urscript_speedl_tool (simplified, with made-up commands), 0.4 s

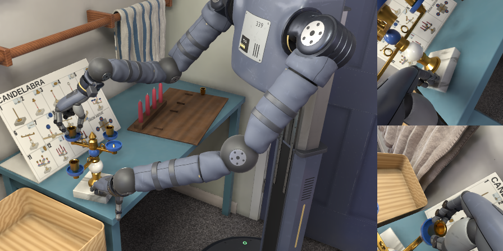R -352 661 1123, 0 100 0, -99 0 -12, 19, tips 12 28 124, 24 60 125, 7 64 125, -10 43 56, -22 42 51. L -219 850 997, -17 98 10, 49 17 -85, 96, tips 15 12 123, 21 -106 124, 4 -106 125, -13 -107 122, -28 -104 102. Base. Camera 882, 1 49 87, 100 -3 0

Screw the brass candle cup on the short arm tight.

right: speedl(in_tool([0.000, 0.001, 0.000, 0.00, 0.00, 0.14]), a=5)
right: rq_move(245)
right: set_thumb([0.003, 0.000, 0.000])
right: set_index([0.000, 0.000, 0.000])
right: set_middle([0.000, 0.000, 0.000])
right: set_ring([0.000, 0.000, 0.000])
right: set_little([0.000, 0.000, 0.000])
left: speedl(in_tool([0.000, 0.000, 0.000, 0.00, 0.00, 0.00]), a=5)
left: rq_move(0)
left: set_thumb([0.000, 0.000, 0.000])
left: set_index([0.000, 0.000, 0.000])
left: set_middle([0.000, 0.000, 0.000])
left: set_ring([0.000, 0.000, 0.000])
left: set_little([0.000, 0.000, 0.000])
set_base([0.000, 0.000, 0.000])
